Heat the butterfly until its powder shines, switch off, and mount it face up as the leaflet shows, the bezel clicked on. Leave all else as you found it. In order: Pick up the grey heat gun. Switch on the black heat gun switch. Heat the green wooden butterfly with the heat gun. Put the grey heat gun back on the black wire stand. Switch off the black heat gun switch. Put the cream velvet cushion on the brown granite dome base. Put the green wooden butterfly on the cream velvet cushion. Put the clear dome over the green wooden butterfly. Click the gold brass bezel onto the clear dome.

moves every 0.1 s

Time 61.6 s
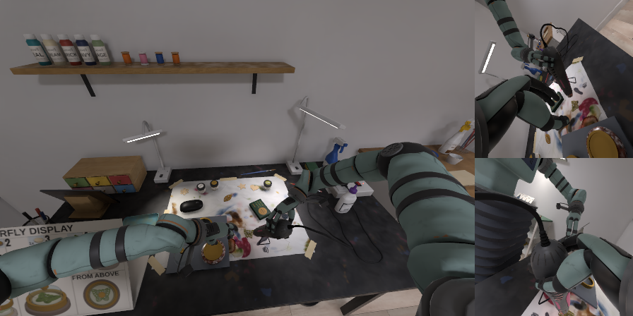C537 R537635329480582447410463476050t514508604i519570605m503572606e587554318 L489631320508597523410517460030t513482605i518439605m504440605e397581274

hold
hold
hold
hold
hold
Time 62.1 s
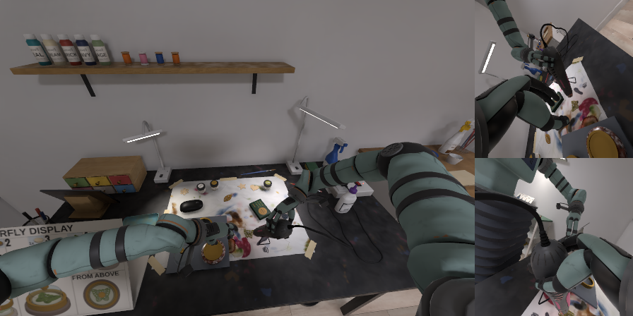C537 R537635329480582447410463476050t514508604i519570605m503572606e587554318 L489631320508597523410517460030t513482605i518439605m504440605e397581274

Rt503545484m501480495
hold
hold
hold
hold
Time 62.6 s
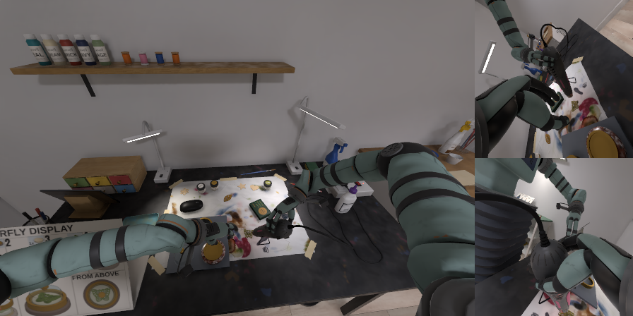C537 R537635329480582447410463476050t514508604i519570605m505572606e587554318 L489631320508597523410517460030t513482605i518439605m504440605e397581274

hold
hold
hold
hold
hold
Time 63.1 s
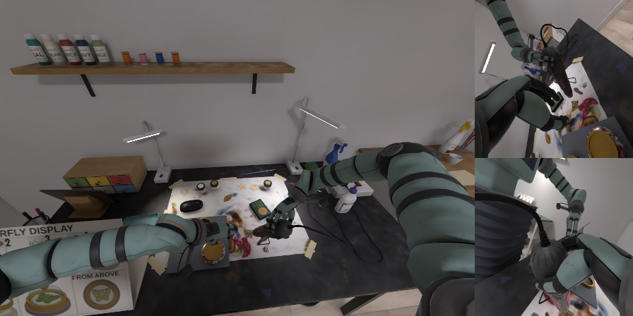C537 R537635329480582447410463476050t514508604i519570605m505572606e587554318 L489631320508597523410517460030t513482605i518439605m504440605e397581274

hold
hold
R499497499501501500500
hold
R499497498501502499500
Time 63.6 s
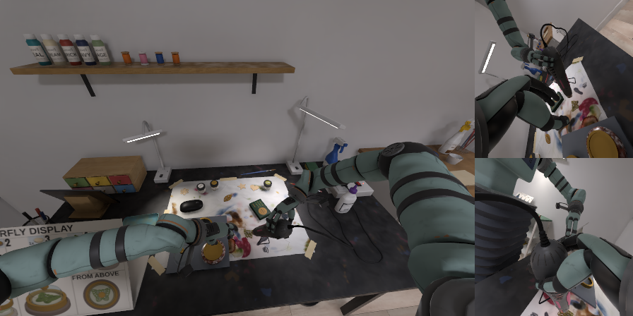C537 R537635329480583447410463477050t514508604i519570605m505572606e588553318 L489631320508597523410517460030t513482605i518439605m504440605e397581274

hold
R500497499500501500500
hold
hold
R499498499
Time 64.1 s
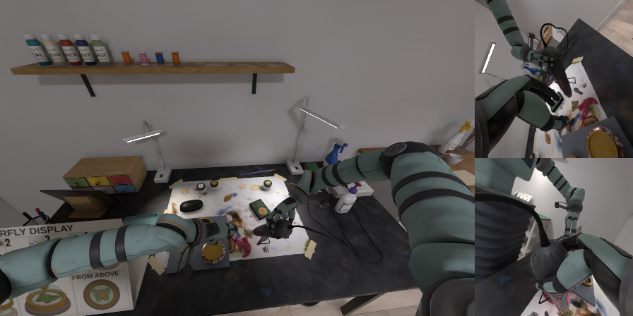C537 R537635329479583448409464479050t514508604i519570605m505572606e588553318 L489631320508597523410517460030t513482605i518439605m504440605e397581274

hold
hold
hold
hold
hold
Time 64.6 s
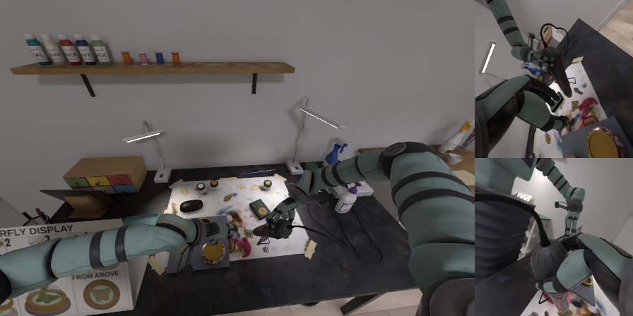C537 R537635329479583448409464479050t514508604i519570605m505572606e588553318 L489631320508597523410517460030t513482605i518439605m504440605e397581274

hold
hold
hold
hold
hold
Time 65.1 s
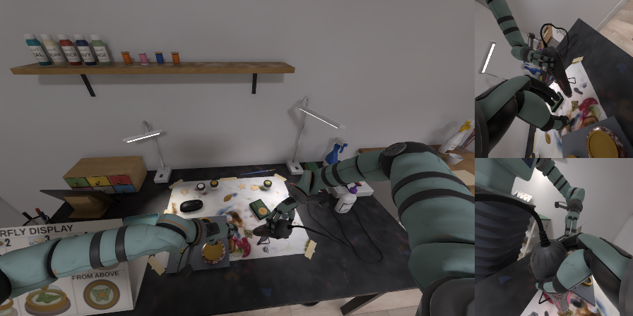C537 R537635329479583448409464479050t514508604i519570605m505572606e588553318 L489631320508597523410517460030t513482605i518439605m504440605e397581274

Rt505545484i497469491
hold
hold
hold
hold
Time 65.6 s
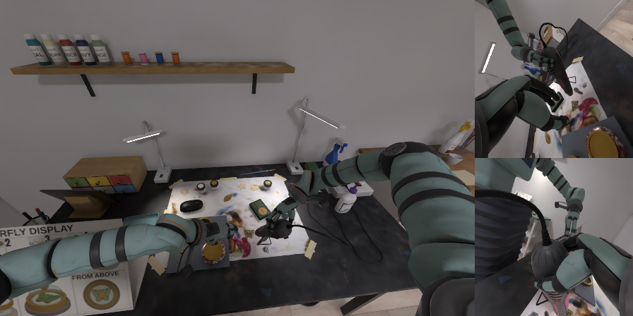C537 R537635329479583448409464479050t516508604i516570605m503572606e588553318 L489631320508597523410517460030t513482605i518439605m504440605e397581274

hold
Rt501545484i501468492
hold
hold
hold
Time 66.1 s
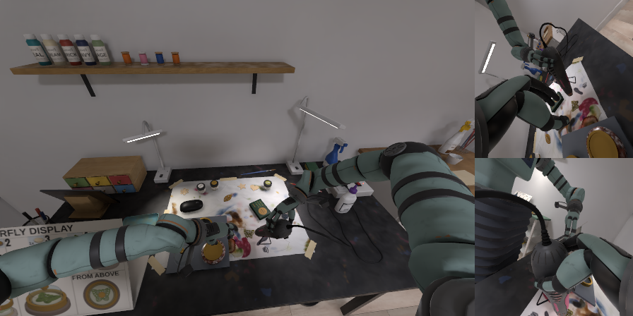C537 R537635329479583448409464479050t516508604i516570605m503572606e588553318 L489631320508597523410517460030t513482605i518439605m504440605e397581274

Rt500545485
hold
R499497499
R498497499
R497498500
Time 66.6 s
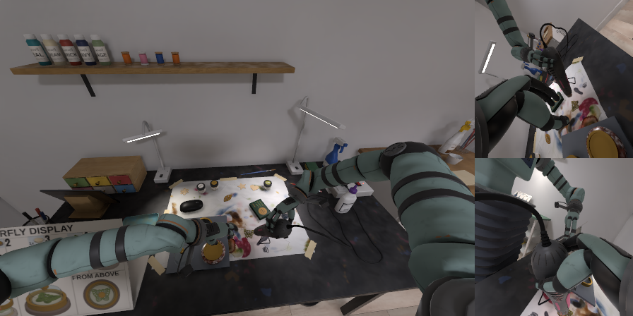C537 R537635330479583448409464479050t514508604i516570605m503572606e588553318 L489631320508597523410517460030t513482605i518439605m504440605e397581274

R497498500
R497497500
R497497500e494499503
R496497500
R496497501
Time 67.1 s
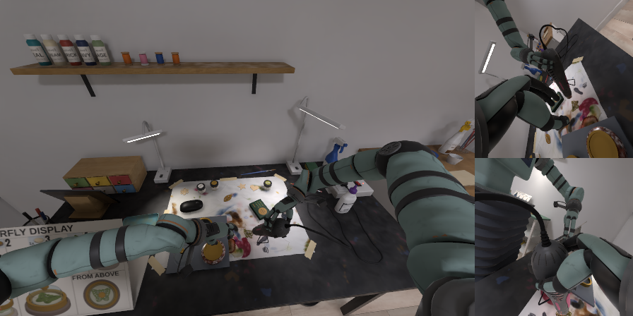C537 R535635330479583448409464479050t514508604i517570605m503572606e586553319 L489631320508597523410517460030t513482605i518439605m504440605e397581274

R496498501t501545485
R497498500
R497497500
R497497500
R498497500
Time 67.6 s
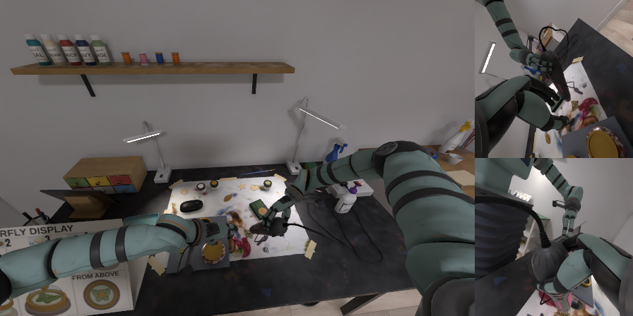C537 R534635331479583448409464479050t511508604i517570605m504572606e585554319 L489631320508597523410517460030t513482605i518439605m504440605e397581274

hold
hold
R499498499
hold
R499497499
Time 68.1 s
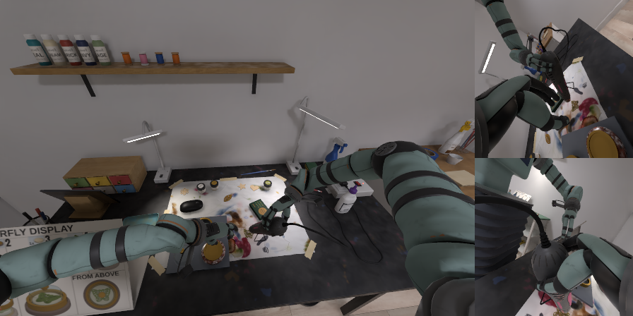C537 R534635332479583448409464479050t511508604i517570605m504572606e585554319 L489631320508597523410517460030t513482605i518439605m504440605e397581274

hold
Rt505545485i500469492
hold
hold
R499498500
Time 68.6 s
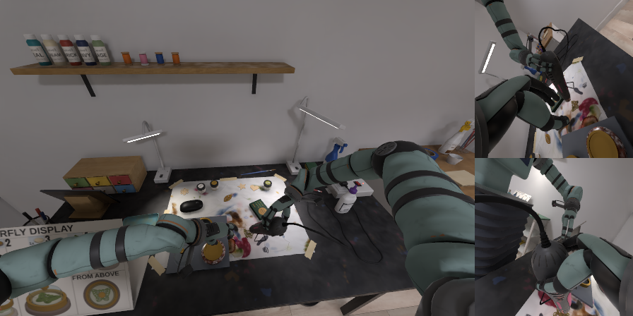C537 R534635332479583448409464479050t512508604i517570605m504572606e585554319 L489631320508597523410517460030t513482605i518439605m504440605e397581274

hold
hold
R500497499
hold
hold
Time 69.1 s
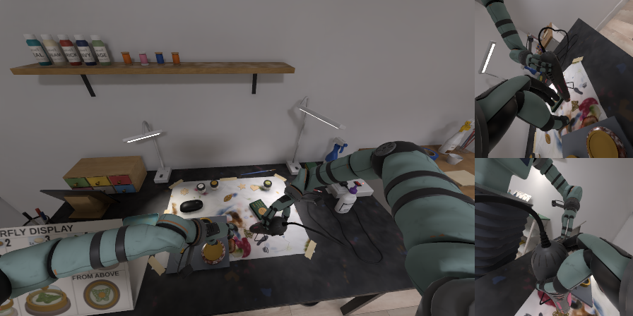C537 R534635332479583448409464479050t512508604i517570605m504572606e585554320 L489631320508597523410517460030t513482605i518439605m504440605e397581274

hold
hold
hold
hold
hold
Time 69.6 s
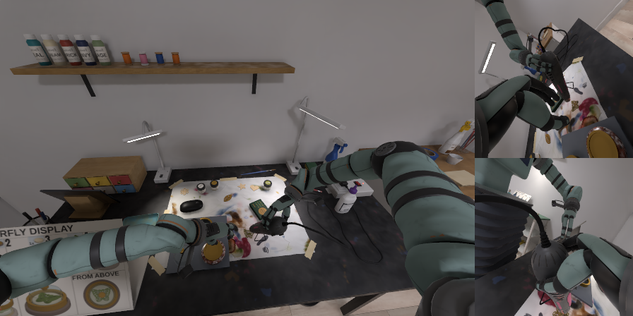C537 R534635332479583448409464479050t512508604i517570605m504572606e585554320 L489631320508597523410517460030t513482605i518439605m504440605e397581274

R499497499
hold
hold
hold
hold
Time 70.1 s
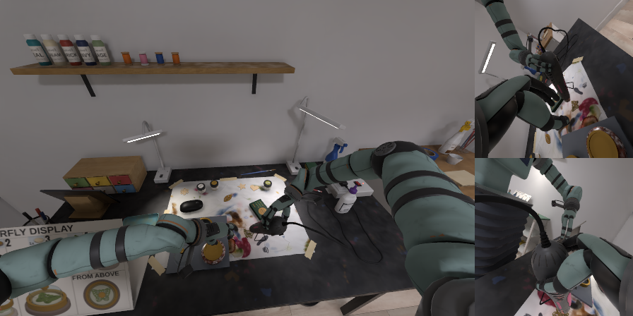C537 R534635332479583448409464479050t512508604i517570605m504572606e585554320 L489631320508597523410517460030t513482605i518439605m504440605e397581274

hold
hold
R499498500
hold
Rt505545484m500480494
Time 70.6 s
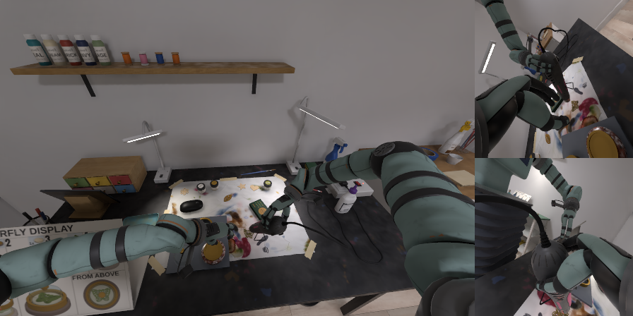C537 R534635332479583448409464479050t512508604i517570605m504572606e584554320 L489631320508597523410517460030t513482605i518439605m504440605e397581274

hold
hold
hold
R500497499
hold
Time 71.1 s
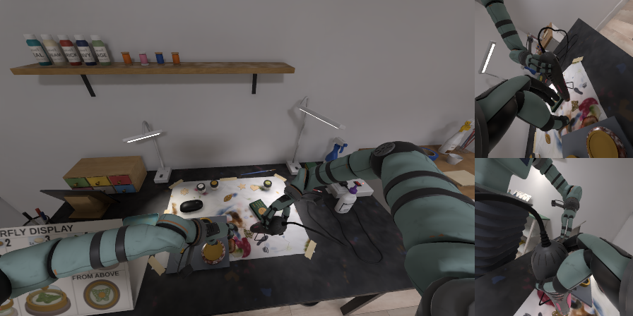C537 R534635332479583448409464479050t513508604i516570605m503572605e585554320 L489631320508597523410517460030t513482605i518439605m504440605e397581274

hold
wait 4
R499497498
hold
hold
hold
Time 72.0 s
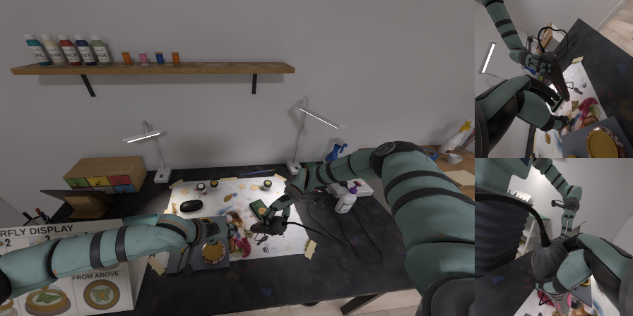C537 R534635332479583448409464479050t513508604i516570605m503572605e585554320 L489631320508597523410517460030t513482605i518439605m504440605e397581274

R499498499
hold
Rt502546484i501469492
R499498498
hold
R500498499
hold
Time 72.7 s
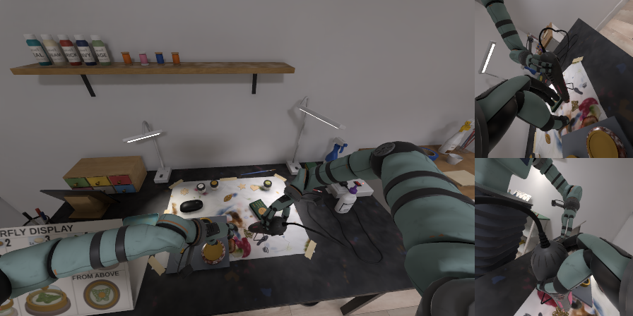C537 R534635332479583448409464479050t511508604i519569605m504573605e585554320 L489631320508597523410517460030t513482605i518439605m504440605e397581274

R501497499
R502497498
R503497498t506545484
R504498498
R505498498
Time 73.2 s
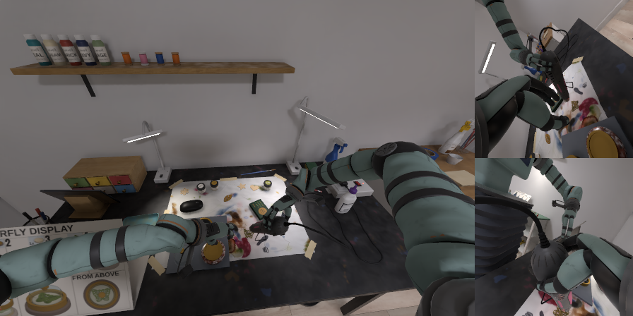C537 R535635332479583448409464479050t511508604i519569605m504573605e585554319 L489631320508597523410517460030t513482605i518439605m504440605e397581274

R506497498
R506497499
R506498499
R505498498
R505497498
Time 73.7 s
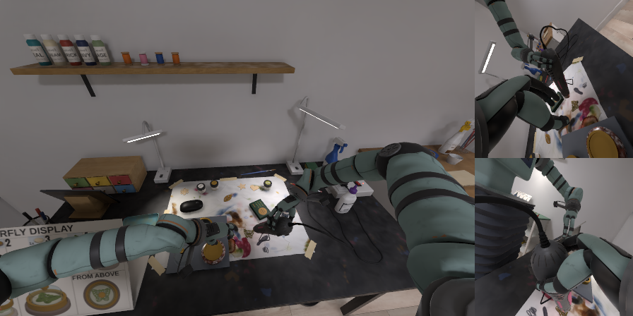C537 R539635332479583448409464479050t512508604i519569605m504573605e587554318 L489631320508597523410517460030t513482605i518439605m504440605e397581274

R505497498
R504498498t506545484
R502498498
R501497499
hold
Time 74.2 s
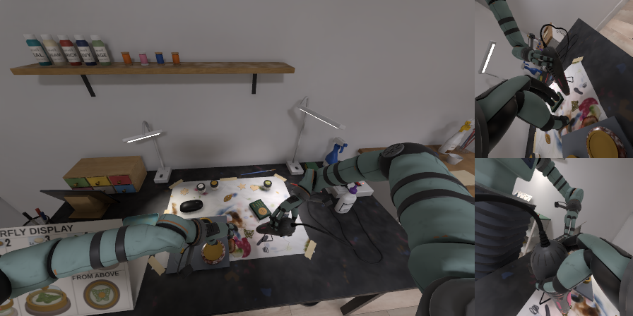C537 R541635332479583448409464479050t513508604i519569605m504572605e588554318 L489631320508597523410517460030t513482605i518439605m504440605e397581274

hold
hold
hold
hold
hold
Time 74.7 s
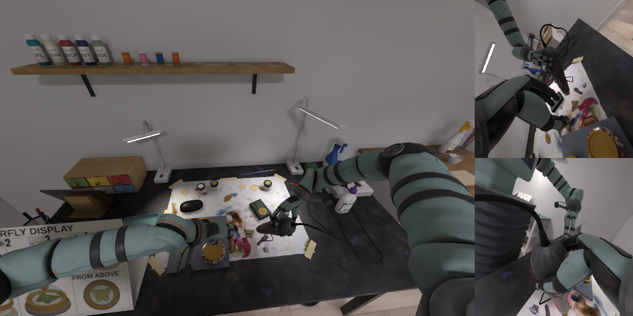C537 R541635332479583448409464479050t514508604i519569605m504572605e588554318 L489631320508597523410517460030t513482605i518439605m504440605e397581274

hold
hold
hold
hold
hold
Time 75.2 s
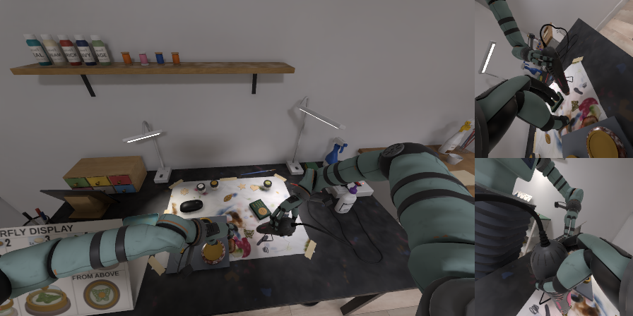C537 R541635332479583448409464479050t514508604i519569605m504572605e588554318 L489631320508597523410517460030t513482605i518439605m504440605e397581274

hold
hold
hold
hold
hold
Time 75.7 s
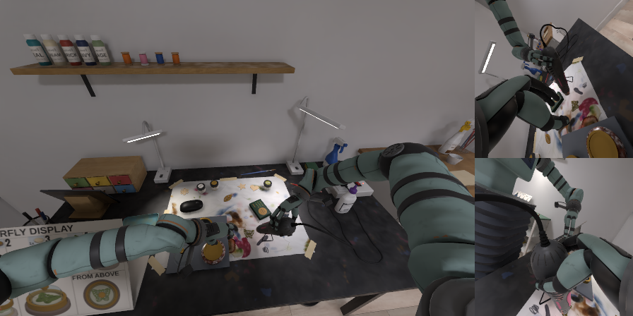C537 R541635332479583448409464479050t514508604i519569605m504572605e588554318 L489631320508597523410517460030t513482605i518439605m504440605e397581274

hold
hold
R500498498
hold
hold
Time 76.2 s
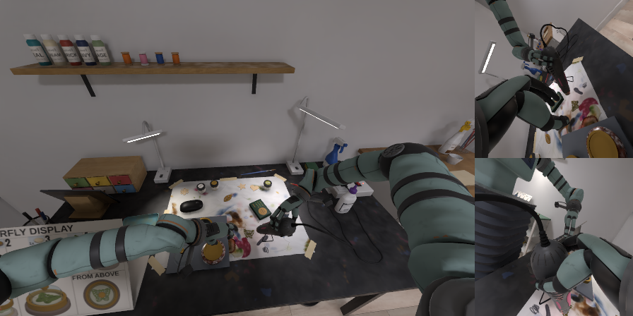C537 R541635332479583448409464479050t514508604i519569605m504572605e588554318 L489631320508597523410517460030t513482605i518439605m504440605e397581274

hold
hold
hold
R499497498
hold
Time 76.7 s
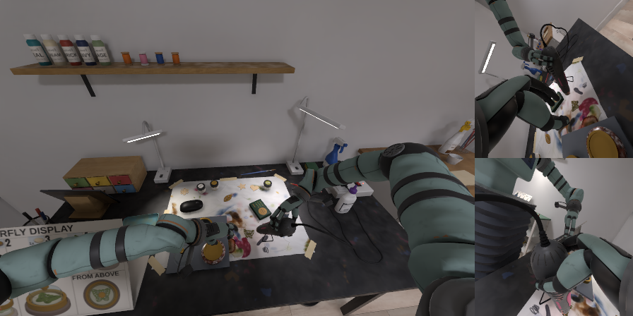C537 R541635331479583448409464479050t514508604i519569605m504572605e588554318 L489631320508597523410517460030t513482605i518439605m504440605e397581274

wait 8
R499497498
hold
hold
hold
hold
hold
R499498498
hold
hold
hold
hold
R499497498
hold
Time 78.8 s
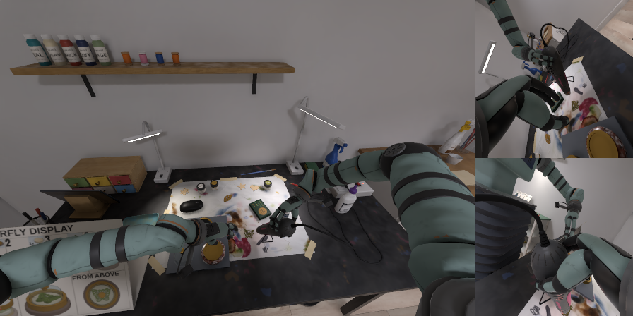C537 R541635331479583448409464479050t514508604i519569605m504572605e588553318 L489631320508597523410517460030t513482605i518439605m504440605e397581274

hold
hold
R500498498
R499498497
R499497497
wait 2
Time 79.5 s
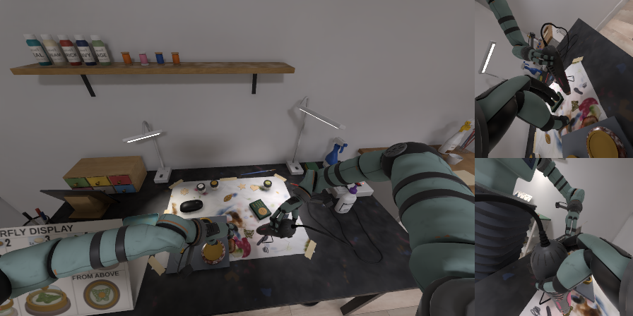C537 R541635330479583448409464479050t514508604i519569605m504572605e589553318 L489631320508597523410517460030t513482605i518439605m504440605e397581274

hold
R499498496
R499497494
R498497492499499500500
R497497490
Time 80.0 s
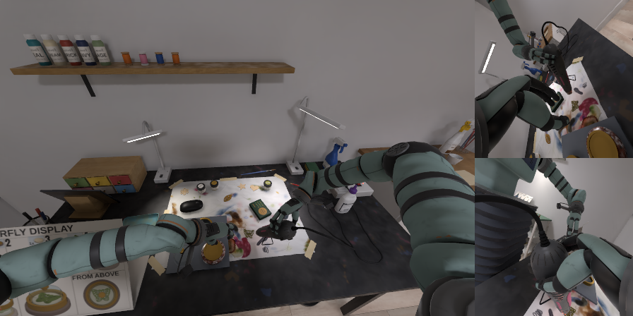C537 R540635328480582447409464478050t514508604i519569605m504572605e589553317 L489631320508597523410517460030t513482605i518439605m504440605e397581274

R498497492
R499497496
R499498498
hold
R499497498
hold
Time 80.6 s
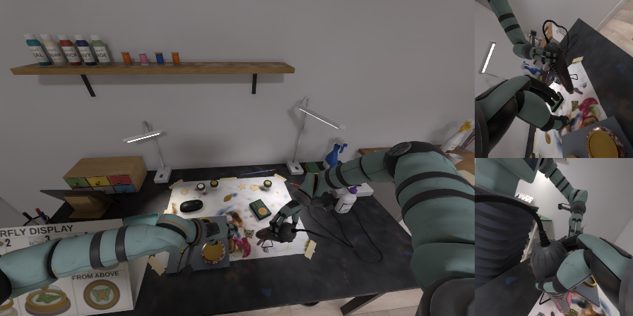C537 R540635326480582447409464478050t514508604i519569605m504572605e590552317 L489631320508597523410517460030t513482605i518439605m504440605e397581274

hold
hold
hold
R499498498
hold
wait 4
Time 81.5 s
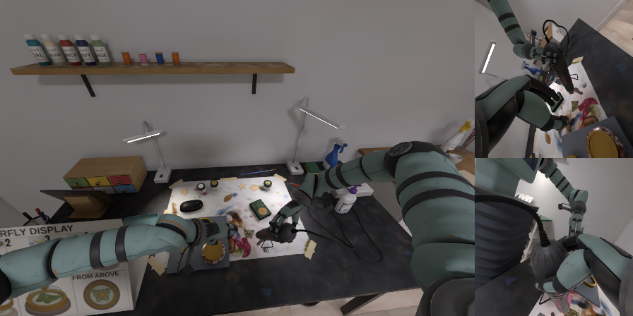C537 R540635326480582447409464478050t514508604i519569605m504572605e590552317 L489631320508597523410517460030t513482605i518439605m504440605e397581274

R499497498
hold
hold
hold
hold
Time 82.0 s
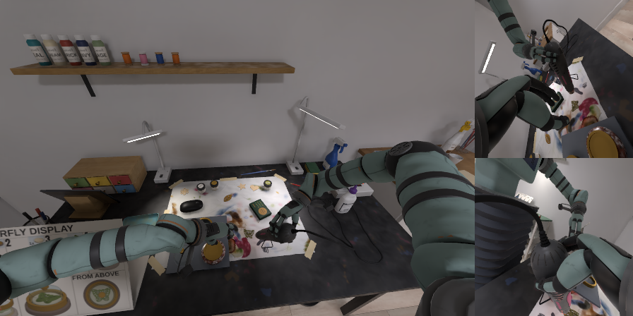C537 R540635326480582447409464478050t514508604i519569605m504572605e590552317 L489631320508597523410517460030t513482605i518439605m504440605e397581274

hold
hold
hold
hold
hold
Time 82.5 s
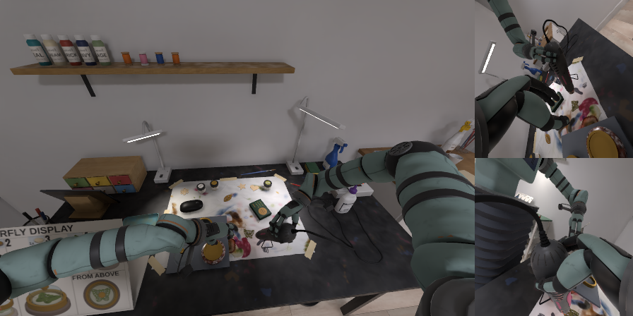C537 R540635326480582447409464478050t514508604i519569605m504572605e590552317 L489631320508597523410517460030t513482605i518439605m504440605e397581274

hold
hold
R498498498
hold
R499497499
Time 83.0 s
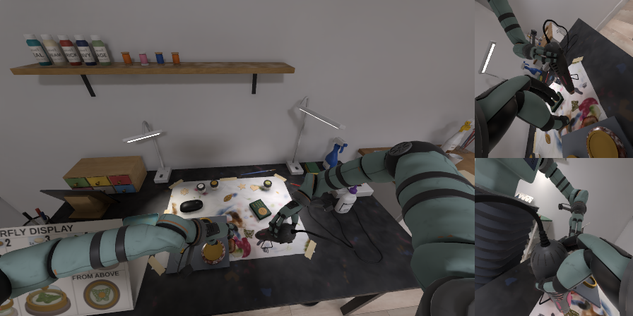C537 R539635326480582447409464478050t514508604i519569605m504572605e590552317 L489631320508597523410517460030t513482605i518439605m504440605e397581274

hold
Ri498468491m501480494
hold
hold
hold
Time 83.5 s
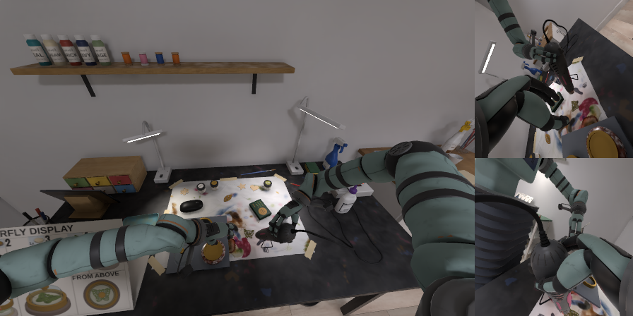C537 R539635326480582447409464478050t514508604i518569605m504572605e590552317 L489631320508597523410517460030t513482605i518439605m504440605e397581274

R499498498
R498498498
R497497499
R497497499
R496498499
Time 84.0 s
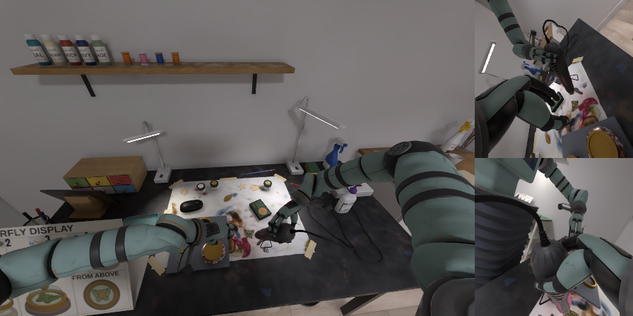C537 R539635326480582447409464478050t514508604i518569605m504572605e590552317 L489631320508597523410517460030t513482605i518439605m504440605e397581274

R495498499
R494497499
R494497499
R494498499
R495498499
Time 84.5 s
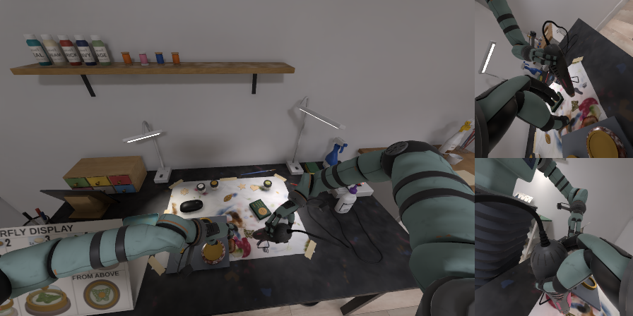C537 R536635326480582447409464478050t514508604i518569605m504572605e588552318 L489631320508597523410517460030t513482605i518439605m504440605e397581274

R496497499
R497497499
R498497499
hold
R499497499
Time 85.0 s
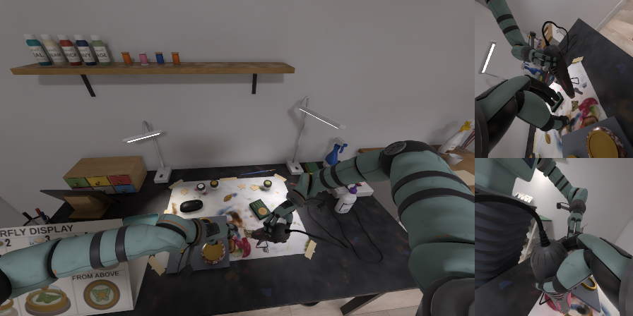C537 R535635326480582447409464478050t514508604i518569605m504572605e588552318 L489631320508597523410517460030t513482605i518439605m504440605e397581274

hold
R499498499
hold
R499497499
R499497499
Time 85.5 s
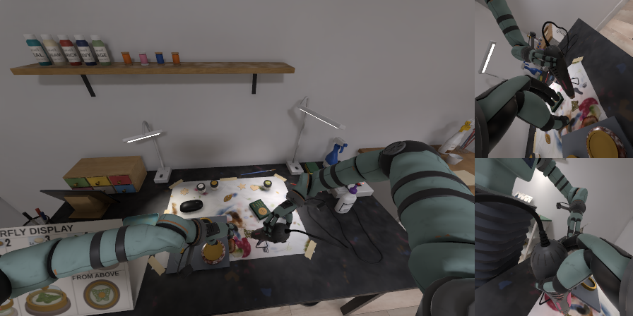C537 R534635326480582447409464478050t514508604i518569605m504572605e588553318 L489631320508597523410517460030t513482605i518439605m504440605e397581274

hold
hold
hold
hold
R498498499
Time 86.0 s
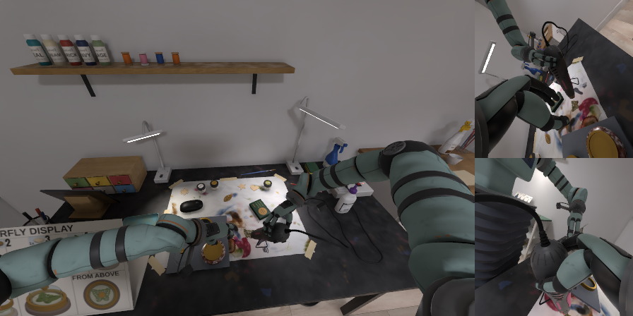C537 R534635326480582447409464478050t514508604i518569605m504572605e588553318 L489631320508597523410517460030t513482605i518439605m504440605e397581274

hold
R499497499
hold
hold
hold
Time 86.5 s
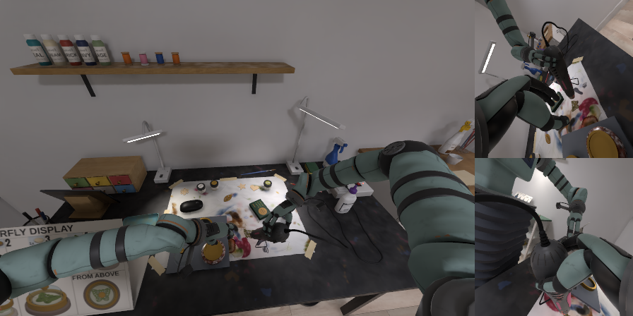C537 R534635326480582447409464478050t514508604i518569605m504572605e588553318 L489631320508597523410517460030t513482605i518439605m504440605e397581274

hold
hold
hold
R499498499
hold
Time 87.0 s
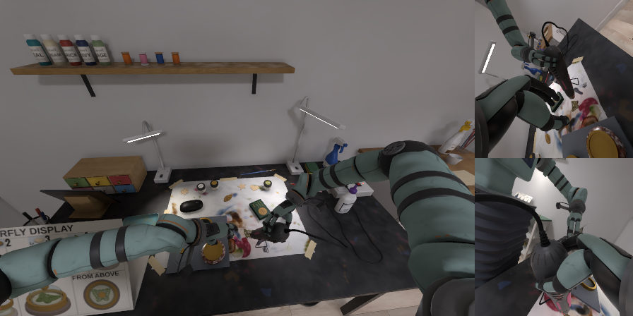C537 R534635326480582447409464478050t514508604i518569605m504572605e588553318 L489631320508597523410517460030t513482605i518439605m504440605e397581274

R499497499
hold
hold
hold
R499498500
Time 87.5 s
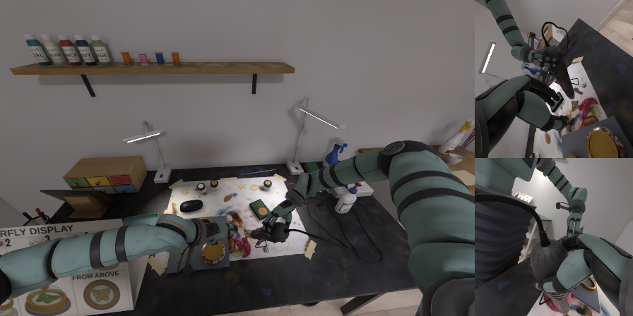C537 R534635326480582447409464478050t514508604i518569605m504572605e588553318 L489631320508597523410517460030t513482605i518439605m504440605e397581274

hold
hold
hold
Rt503546484i499469492m500481495
hold
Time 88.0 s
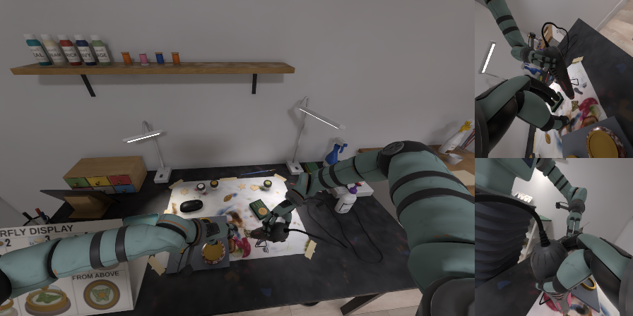C537 R534635327480582447409464478050t514508604i517570605m504572605e587553318 L489631320508597523410517460030t513482605i518439605m504440605e397581274

R500497499
hold
hold
R503483500501499500500
R508470500502498501500
